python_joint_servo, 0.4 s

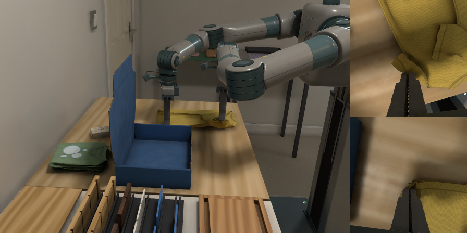R joints 81 -6 -94 59 -95 81 -120, 664 130 20, 0 2 -100, 9 -100 -2, 2. L joints 76 37 -86 130 78 -94 82, 446 134 62, 0 0 -100, -18 -98 0, 3. Torso joints 699. Base. Camera 581 1382 557, 4 -93 -37, -100 -5 3
right.servo_j([1.419, -0.097, -1.644, 1.024, -1.665, 1.420, -2.096])
right.gripper.move(0.002)
left.servo_j([1.332, 0.641, -1.509, 2.265, 1.369, -1.633, 1.427])
left.gripper.move(0.003)
torso.move(0.699)
base.move(0.000, 0.000, 0.000)

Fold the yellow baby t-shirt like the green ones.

right.servo_j([1.425, -0.158, -1.667, 0.949, -1.669, 1.457, -2.105])
right.gripper.move(0.030)
left.servo_j([1.332, 0.640, -1.509, 2.264, 1.369, -1.633, 1.429])
left.gripper.move(0.000)
